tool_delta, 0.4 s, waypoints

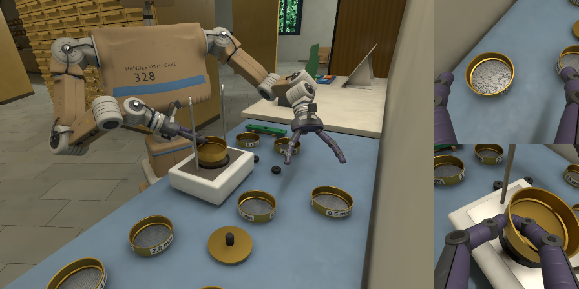R -64 330 710, 84 51 16, 25 -11 -96, 0, tips 0 -6 144, 0 6 146. L 251 344 571, -3 57 -82, -100 -1 3, 126, tips 0 75 146, 0 -74 147. Base. Camera 461, -3 44 90, 100 6 0

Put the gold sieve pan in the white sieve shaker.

R488495510499500498501t500524485i500459468 L500500500500500500500 B500500500
